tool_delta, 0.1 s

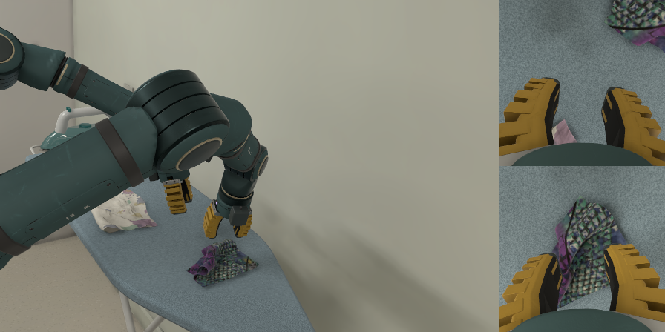R 2 471 846, -12 95 28, 95 3 30, 42. L -105 470 948, 31 95 -4, -9 -1 -100, 42. Camera 1430, 4 35 93, 99 -11 0

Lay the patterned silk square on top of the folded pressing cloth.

R480520497506502481499 L530523514497501511499
